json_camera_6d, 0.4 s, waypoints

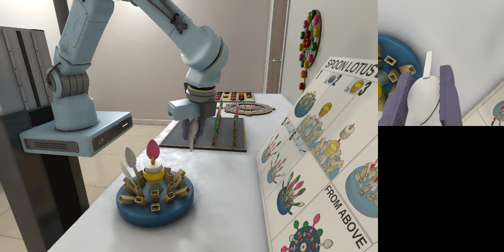R 23 13 535, -6 87 48, 86 -20 47, 31. Camera 315, -4 -94 -33
{"arm": {"position": [0.023, 0.013, 0.535], "rotation": [-0.506, -0.443, 0.740, 0.860, -0.204, 0.467], "gripper": 0.031}}

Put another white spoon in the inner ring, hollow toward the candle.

{"arm": {"position": [-0.026, 0.060, 0.414], "rotation": [-0.180, -0.536, 0.825, 0.984, -0.099, 0.150], "gripper": 0.030}}
